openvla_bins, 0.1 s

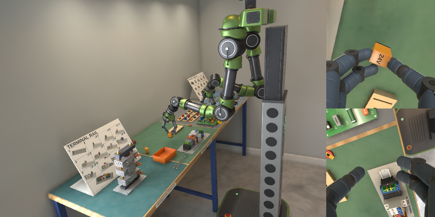R 348 -4 1849, 10 95 31, 70 15 -69, 45, tips 0 -31 146, 12 31 147, -12 30 147. L 51 168 1724, 10 95 30, -97 3 24, 15, tips 0 17 145, 12 -20 147, -12 -10 144. Base. Camera 779, -10 -95 -31

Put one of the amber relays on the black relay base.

128 128 128 128 128 128 91 128 128 128 128 128 128 128 128 128 146 114 128 127 130 127 0 128 125 126 128 131 125 128 130 126 128 128 128
